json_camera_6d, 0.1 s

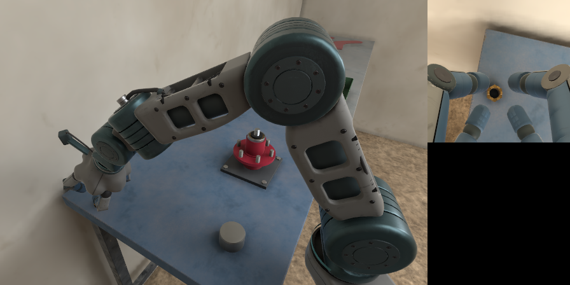R -287 106 615, -51 44 74, 81 -4 59, 36, tips 0 -27 157, 27 0 158, 0 28 157, -28 0 158. Base. Camera 534, 2 -81 -59
{"arm": {"position": [-0.287, 0.106, 0.615], "rotation": [-0.285, -0.899, 0.331, 0.810, -0.041, 0.585], "gripper": 0.036, "thumb": [0.000, -0.027, 0.157], "index": [0.027, 0.000, 0.158], "middle": [0.000, 0.028, 0.157], "ring": [-0.028, 0.000, 0.158]}, "base": [0.000, 0.000, 0.000]}

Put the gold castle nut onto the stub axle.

{"arm": {"position": [-0.292, 0.107, 0.612], "rotation": [-0.283, -0.904, 0.321, 0.802, -0.040, 0.596], "gripper": 0.036, "thumb": [0.000, -0.027, 0.157], "index": [0.027, 0.000, 0.158], "middle": [0.000, 0.027, 0.157], "ring": [-0.028, 0.000, 0.158]}, "base": [0.000, 0.000, 0.000]}
